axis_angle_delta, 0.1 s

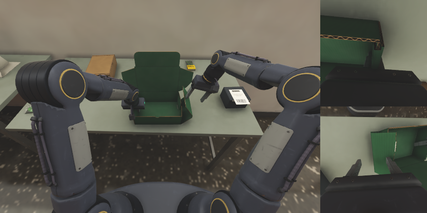R 539 -178 925, 0 31 -95, -1 95 31, 75. L 543 133 820, 32 0 -95, 0 100 0, 9. Base. Head 0 50. Camera 47 -2 1442, 64 0 -77, 0 -100 0

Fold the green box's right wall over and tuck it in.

right position: 0.0 3.0 -0.5; rotation: 1.00 0.06 0.00 0.6; gripper: 8.5
left position: -0.1 0.5 -1.9; rotation: 0.26 -0.91 -0.33 1.2; gripper: 0.7
base: 0.0 0.0 0.0
